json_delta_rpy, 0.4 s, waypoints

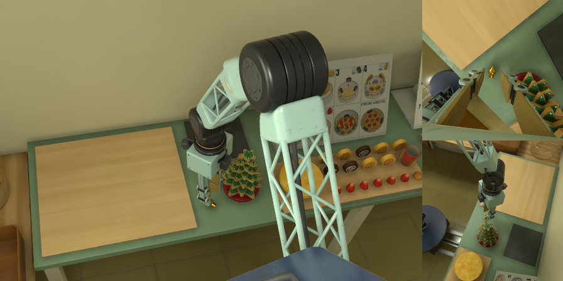R 676 76 68, -6 -6 -100, 70 -71 0, 43. Base. Camera -92 374 1424, 57 -21 -80, -24 -97 8

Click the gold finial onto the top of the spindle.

{"arm": {"position": {"x": -3.3, "y": -2.4, "z": -41.4}, "rotation": {"roll": 0.0, "pitch": -0.2, "yaw": 0.0}, "grip": 0.21}, "base": {"forward": -0.2, "left": 0.0, "turn_left": 0.0}}
